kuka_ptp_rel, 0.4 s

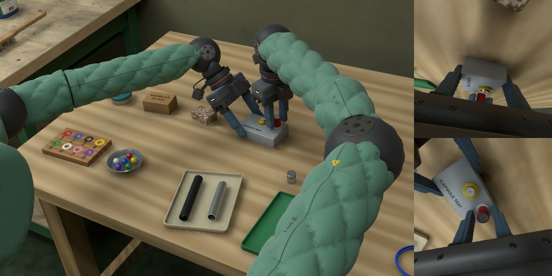R joints 94 0 -102 52 101 -82 159, 964 157 54, 0 0 -100, 95 -31 0, 31. L joints 80 41 -84 71 117 -70 -69, 954 230 25, -2 -61 -79, 100 -2 0, 70. Torso joints 531. Camera -45 -472 900, 61 52 -60, 58 -81 -11

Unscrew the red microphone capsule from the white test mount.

R: PTP_REL {A1 -0.07, A2 -0.09, A3 -0.01, A4 -0.19, A5 -0.01, A6 -0.05, A7 -0.09}
R: GRIP(15.4)
L: GRIP(59.7)
